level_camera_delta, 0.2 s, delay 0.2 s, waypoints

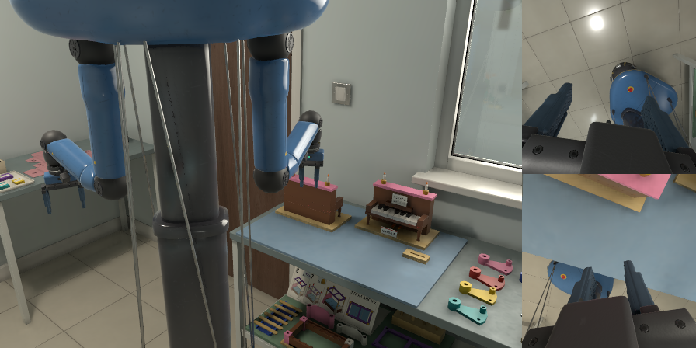R 161 608 1454, 0 100 1, 99 0 -16, 40. L -652 633 1342, 0 100 0, 92 0 39, 94. Base. Camera 1563, 0 37 93, 100 1 0

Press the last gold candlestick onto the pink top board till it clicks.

R498503497498501501500 L500500501500501500500 B500500500
